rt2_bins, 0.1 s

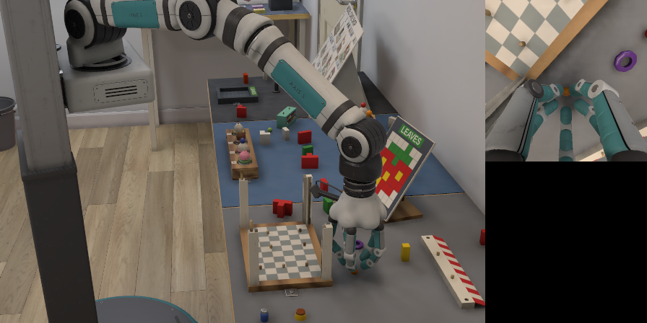R 433 -605 35, 0 0 -100, 91 -42 0, 25, tips 0 -20 147, 20 -6 147, 12 17 147, -12 17 147, -19 -6 147. Base. Camera -121 -1567 756, 29 86 -42, 94 -33 -3

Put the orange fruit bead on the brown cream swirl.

0 128 129 124 128 128 128 214 128 128 128 128 128 128 128 128 128 128 128 128 128 128 128 128 128 128
